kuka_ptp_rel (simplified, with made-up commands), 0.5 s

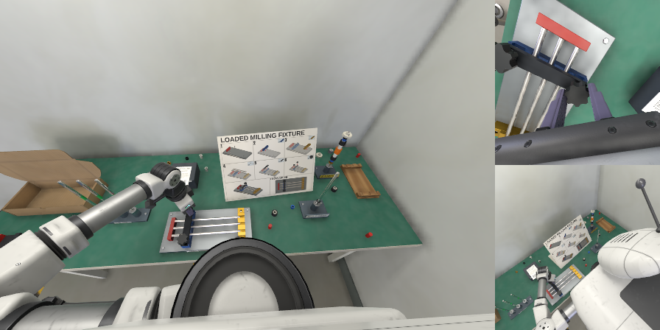R joints -97 97 107 128 95 72 -162, 544 218 86, 1 0 -100, 74 67 0, 34. Torso joints 669. Base. Head -3 50. Camera 247 -4 696, 64 -3 -77, -5 -100 0

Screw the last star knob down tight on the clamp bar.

PTP_REL {A1 0.74, A2 1.53, A3 1.17, A4 -0.02, A5 -0.43, A6 -1.66, A7 58.05}
GRIP(0.0)
SET_torso({t1 1.7})
